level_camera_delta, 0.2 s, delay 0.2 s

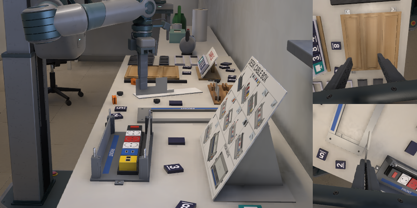R -43 396 1571, 0 100 1, 30 1 -95, 3. L 16 355 2370, 0 100 0, -100 0 -7, 70. Base. Camera 533, 0 28 96, 100 0 0

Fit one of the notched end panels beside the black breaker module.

R433516401500534501497 L500500500500500500500 B500500500
